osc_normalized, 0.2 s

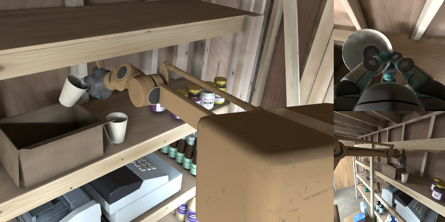R 833 -54 231, 90 16 -40, -4 -89 -46, 4, tips 0 -11 120, 11 6 121, -11 7 121. Camera -62 444 683, 62 -62 -47, -68 -73 7

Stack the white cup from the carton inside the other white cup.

[-0.037, -0.236, 0.029, -0.011, 0.028, -0.200, 1.00, 0.000, 0.000, 0.000, 0.000, 0.000, 0.000, -0.005, 0.006, 0.006]
